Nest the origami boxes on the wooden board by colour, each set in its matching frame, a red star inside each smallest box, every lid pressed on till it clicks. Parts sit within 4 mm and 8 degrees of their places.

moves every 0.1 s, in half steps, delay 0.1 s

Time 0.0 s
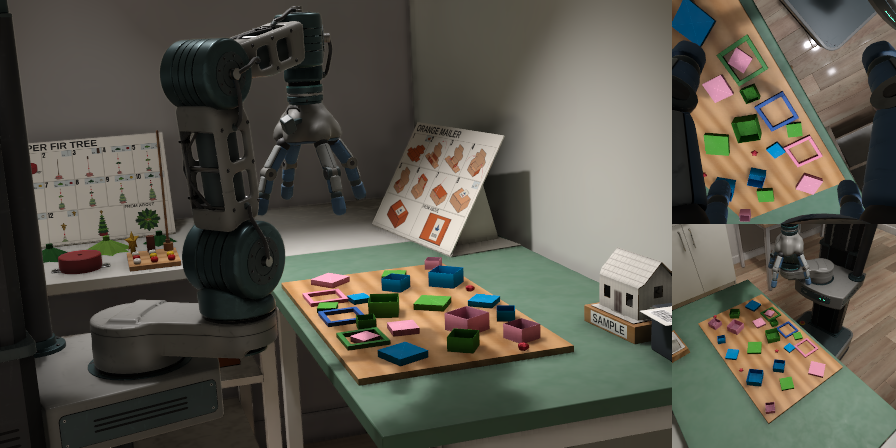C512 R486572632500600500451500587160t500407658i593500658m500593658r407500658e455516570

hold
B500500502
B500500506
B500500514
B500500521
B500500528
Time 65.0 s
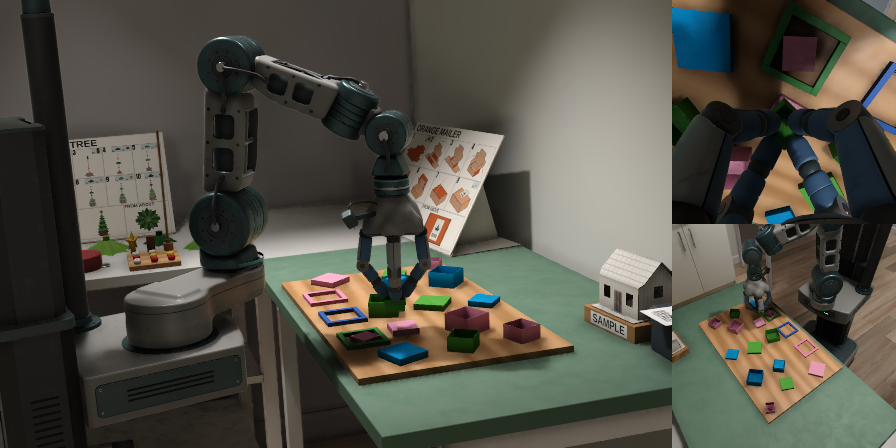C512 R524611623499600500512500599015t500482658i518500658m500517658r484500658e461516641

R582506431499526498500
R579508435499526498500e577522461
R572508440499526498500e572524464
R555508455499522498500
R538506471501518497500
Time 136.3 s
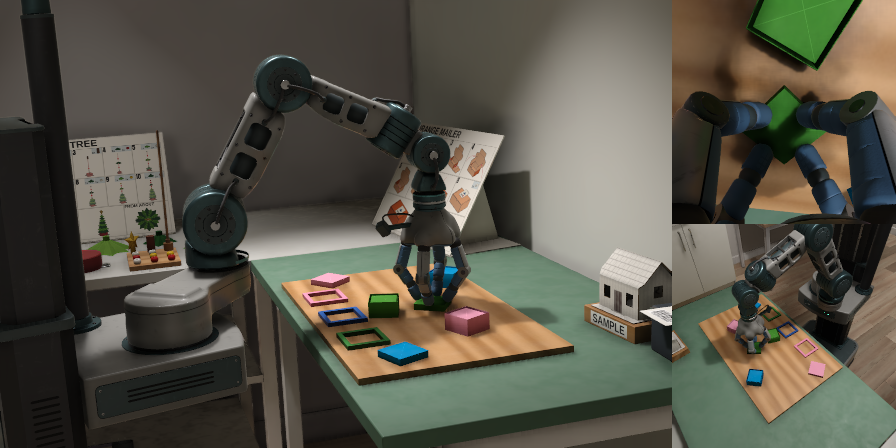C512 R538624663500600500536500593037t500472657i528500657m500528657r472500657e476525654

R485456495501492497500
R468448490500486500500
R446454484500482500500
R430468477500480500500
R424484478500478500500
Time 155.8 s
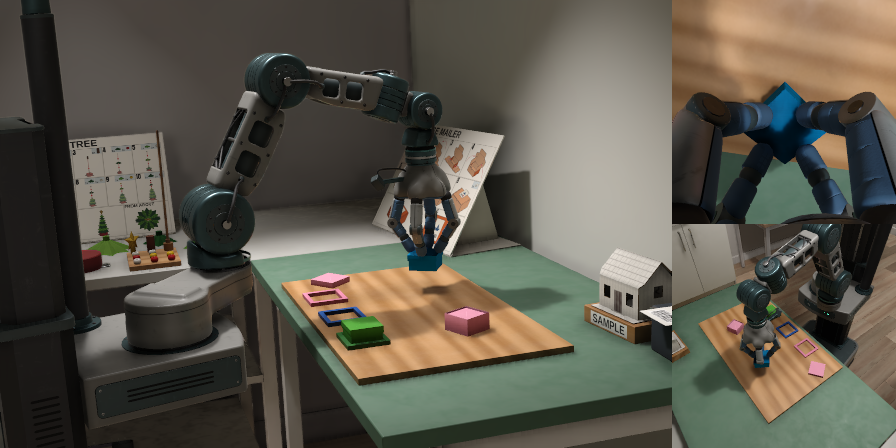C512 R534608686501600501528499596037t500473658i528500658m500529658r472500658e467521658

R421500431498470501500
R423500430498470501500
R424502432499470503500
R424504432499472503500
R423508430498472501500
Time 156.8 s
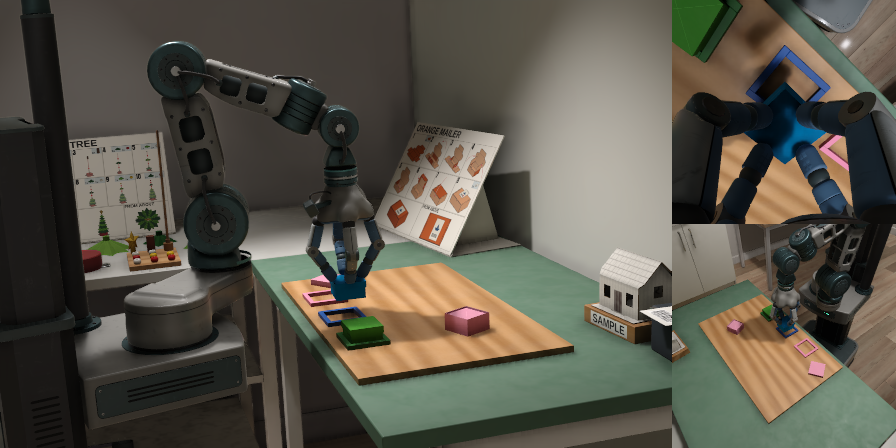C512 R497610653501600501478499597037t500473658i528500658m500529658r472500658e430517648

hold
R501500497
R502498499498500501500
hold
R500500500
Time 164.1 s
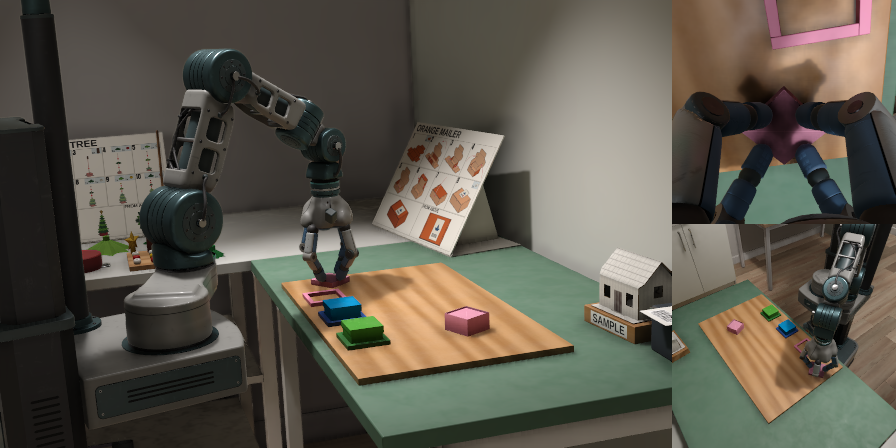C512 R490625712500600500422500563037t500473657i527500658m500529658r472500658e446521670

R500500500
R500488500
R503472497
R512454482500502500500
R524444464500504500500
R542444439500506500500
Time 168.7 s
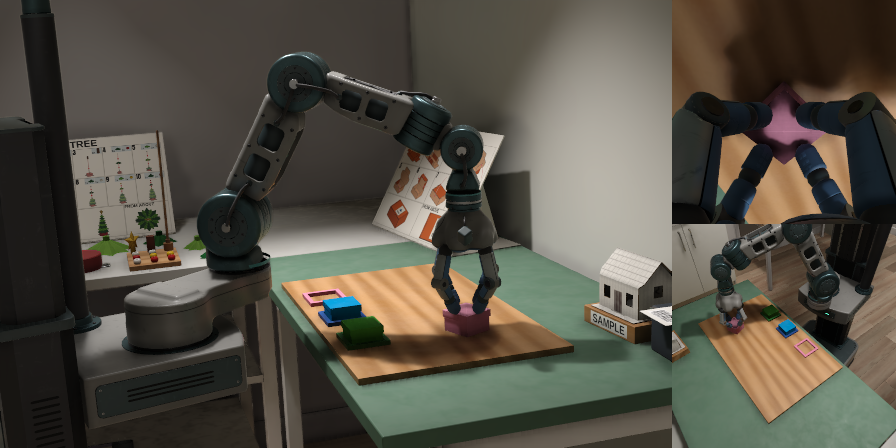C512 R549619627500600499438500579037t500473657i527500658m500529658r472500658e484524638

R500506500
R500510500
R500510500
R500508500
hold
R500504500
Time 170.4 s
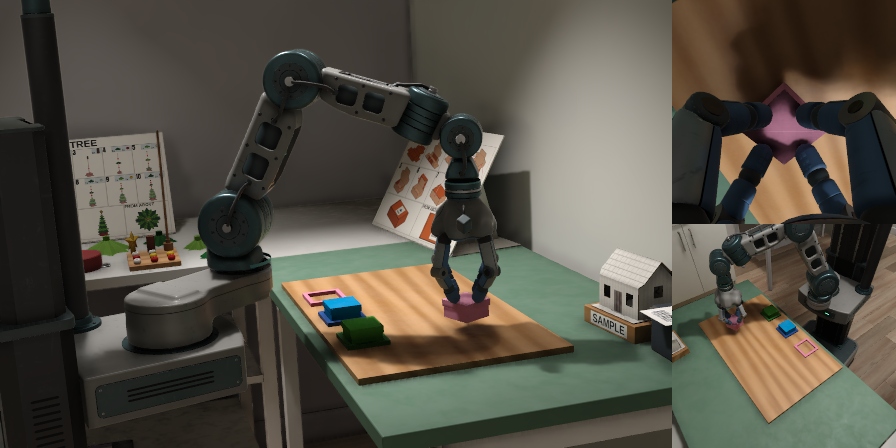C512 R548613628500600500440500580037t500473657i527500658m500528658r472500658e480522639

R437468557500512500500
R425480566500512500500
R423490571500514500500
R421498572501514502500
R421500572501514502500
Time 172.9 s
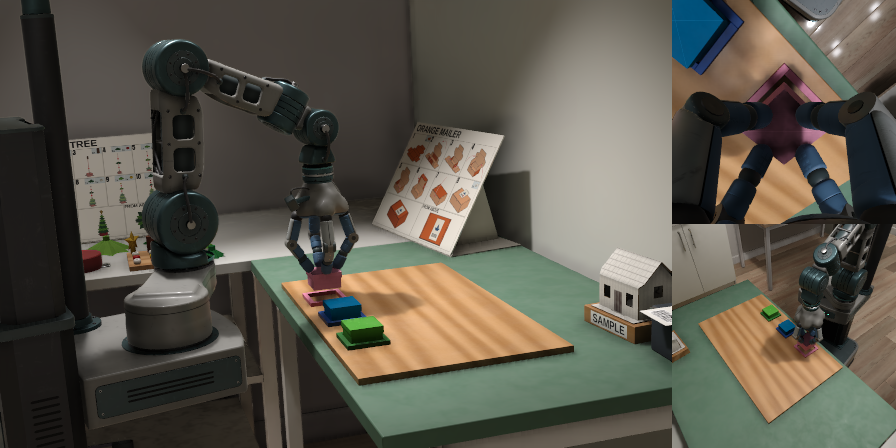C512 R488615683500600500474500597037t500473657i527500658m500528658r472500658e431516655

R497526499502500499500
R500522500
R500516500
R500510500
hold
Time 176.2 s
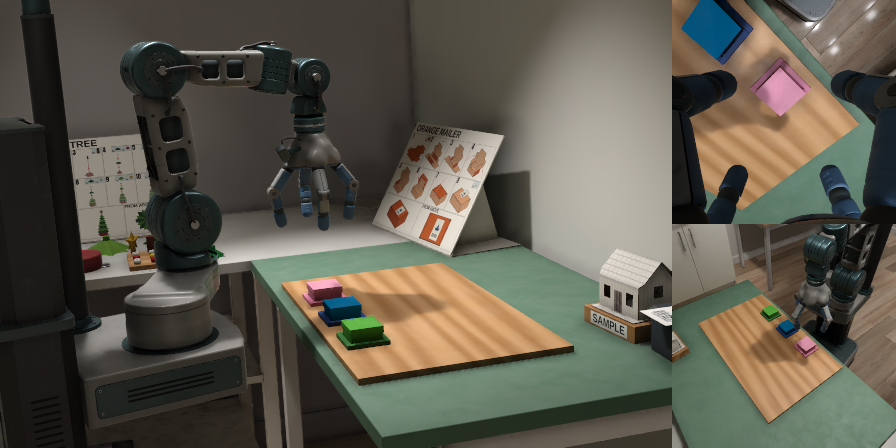C512 R485590682500600500474500597110t500436657i564500657m500564658r436500657e422516649

hold
hold
hold
hold
hold
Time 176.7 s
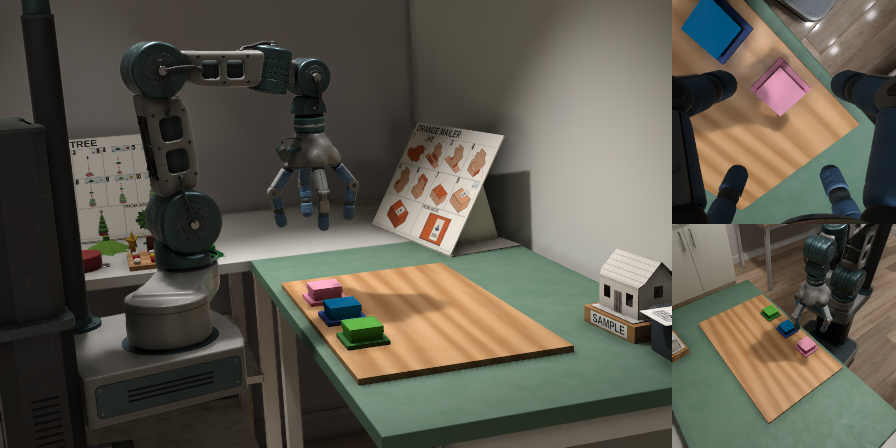C512 R485590682500600500474500597110t500436657i564500657m500564658r436500657e422516649

done
